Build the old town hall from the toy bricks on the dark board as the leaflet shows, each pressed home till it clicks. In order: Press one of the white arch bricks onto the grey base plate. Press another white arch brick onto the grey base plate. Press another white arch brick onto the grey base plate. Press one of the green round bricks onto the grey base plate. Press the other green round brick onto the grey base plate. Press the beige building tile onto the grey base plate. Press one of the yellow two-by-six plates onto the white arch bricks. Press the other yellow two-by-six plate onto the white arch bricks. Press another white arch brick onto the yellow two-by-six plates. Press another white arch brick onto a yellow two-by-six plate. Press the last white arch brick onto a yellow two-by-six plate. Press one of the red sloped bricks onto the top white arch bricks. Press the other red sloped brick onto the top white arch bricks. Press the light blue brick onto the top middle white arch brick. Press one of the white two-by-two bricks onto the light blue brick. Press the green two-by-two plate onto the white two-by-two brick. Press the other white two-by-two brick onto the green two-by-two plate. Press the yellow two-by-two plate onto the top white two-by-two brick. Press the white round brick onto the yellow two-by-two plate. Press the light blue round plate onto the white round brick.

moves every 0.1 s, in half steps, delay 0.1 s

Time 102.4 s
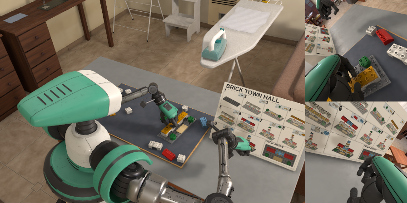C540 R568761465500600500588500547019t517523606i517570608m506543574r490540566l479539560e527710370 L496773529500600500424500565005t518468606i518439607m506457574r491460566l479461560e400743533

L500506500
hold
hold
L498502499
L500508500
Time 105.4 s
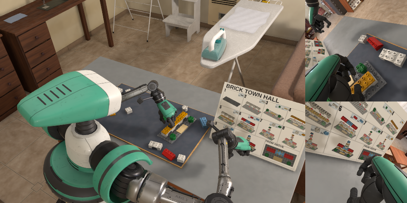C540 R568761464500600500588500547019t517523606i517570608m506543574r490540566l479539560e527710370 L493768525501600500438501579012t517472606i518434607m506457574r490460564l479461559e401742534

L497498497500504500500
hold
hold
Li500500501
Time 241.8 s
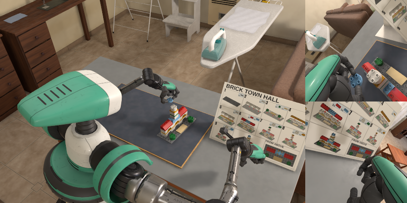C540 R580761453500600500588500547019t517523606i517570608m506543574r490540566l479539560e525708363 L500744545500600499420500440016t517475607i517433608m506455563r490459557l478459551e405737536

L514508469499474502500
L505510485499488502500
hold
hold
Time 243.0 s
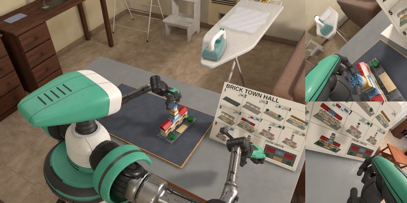C540 R580761453500600500588500547019t517523606i517570608m506543574r490540566l479539560e525708363 L503747538499600498435498424016t517475607i517433608m506455563r490458556l478458551e413739532

L499502502t500496498i501506498r500499500
L499498502t500499499i500502499
L500488500t500501500i500499500r500501500
L500480500t500502500r500501500
L498482501502500499500t500503500i500497500
L494492500505500497500t499505500i499494500m500501504r500501502l500501501
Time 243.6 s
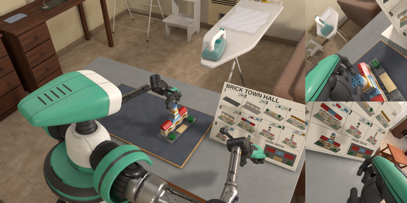C540 R580761453500600500588500547019t517523606i517570608m506543574r490540566l479539560e525708363 L503745538499600497435498424017t517476607i517433608m506455563r490458556l478458551e413738532

Lt499503500m500500506r500501506l501502505
Lm500500506r500501505l500501504
Lm500500506l501501506
Lt501494500i501507500m500501506r500500505l500501505
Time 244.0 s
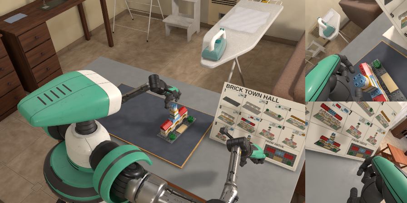C540 R580761453500600500588500547019t517523606i517570608m506543574r490540566l479539560e525708363 L502744538500600500435500424024t516480607i516427608m506456568r490460561l478460554e412738533

Lt501488500i502512500
Lt500497499i500502499l500500502
Lt500497498i500502498m500500498r500500499l501500499
Lt500502500i500504500m500499500r500500501l501500500
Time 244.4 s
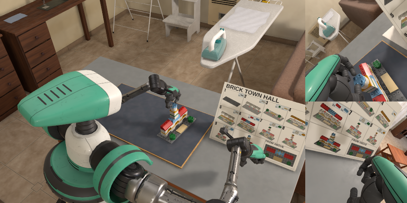C540 R580761453500600500588500547019t517523606i517570608m506543574r490540566l479539560e525708363 L502744538500600500435500424011t517472607i518435608m506457574r490460566l478461559e413738533

Lt500497501i500504501m500500501r500500501
Lt500497501i500504501l500500501
Lt500496500
Lt500497500
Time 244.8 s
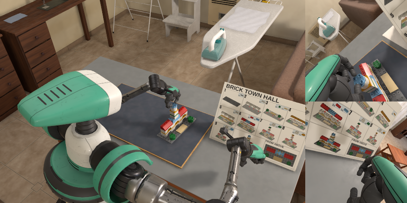C540 R580761453500600500588500547019t517523606i517570608m506543574r490540566l479539560e525708363 L502744538500600500435500424009t517471607i518437608m506457574r490460566l479461559e413738533

Lt500500499i500502499
Lt501498498i501505498m500500498r500500498l500500498
Lt500501500i500501500m500499500r499500500l501500500
L500500500t500498499i500502499m500500499r500500499l500500499
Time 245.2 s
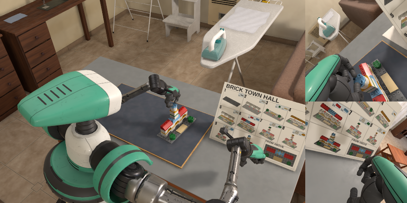C540 R580761453500600500588500547019t517523606i517570608m506543574r490540566l479539560e525708363 L502744538500600500435500424004t518468606i518441607m506457573r490460565l479461559e413738533

L500504500t500499501i500498501m500500501r500500501l500500501
L500506500
hold
hold
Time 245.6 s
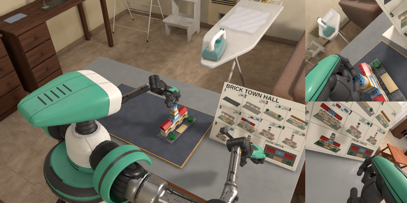C540 R580761453500600500588500547019t517523606i517570608m506543574r490540566l479539560e525708363 L503745538500600500435500424004t518467606i519440608m506457574r490460566l479461560e412739532

L498502499i499499500
L498508499i499498500
L499516502
L499520502
L499520502t500501501
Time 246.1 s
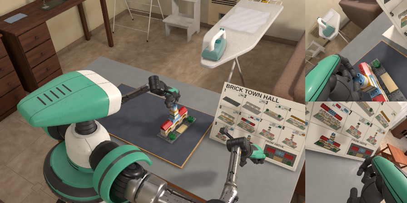C540 R580761453500600500588500547019t517523606i517570608m506543574r490540566l479539560e525708363 L502746538501600500435500424003t518466605i518439607m506457574r490460566l479461560e412739532

L501518502t500502502i499499502
L501518502
L499520502
L499522502t500503503
Li499498503
Lt500503504
hold
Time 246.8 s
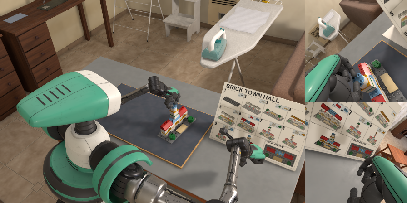C540 R579761453500600500588500547019t517523606i517570608m506543574r490540566l479539560e525708363 L502746538502600500435501424003t518466605i518439607m506457574r490460566l479461560e411740532

Li499498504
hold
Lt500504505i499497504
Rt500497500i500503499 L499520502
Rt499492501i499508500 L499508502499500502500
Rt497487508i498513508 L499494502t500508505i499494503
Rt498486514i499513515 L496484501500500500500t499514504i498487502
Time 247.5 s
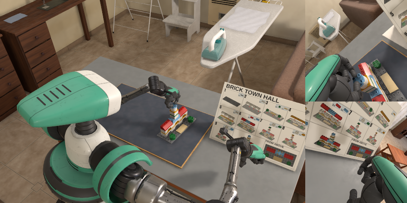C540 R580761453500600500588500547026t517518607i516576608m506543574r490540566l479539560e525708363 L502746538501600500435501424003t518466607i518439609m506457574r490460566l479461560e411739532

Rt499489514i500507513 L490478499t498520500i497482499
L476472495t498517500i498485500
Ri500503502 L461470492t498513507i499487509
L445470489t499510513i499489514
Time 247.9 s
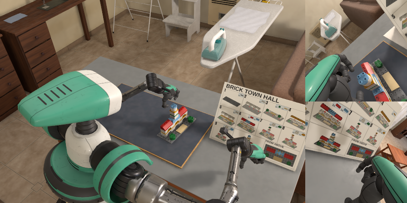C540 R580761453500600500588500547045t515505623i516586623m506543574r490540566l479539560e525708363 L499741537502600500435501424035t516488610i515420610m506457574r490460566l479461560e411738533

Rt500499501 L435472488t500507512
Rt500499500 L432474490t500503506
L435476488e454488520
L441480488e452476527
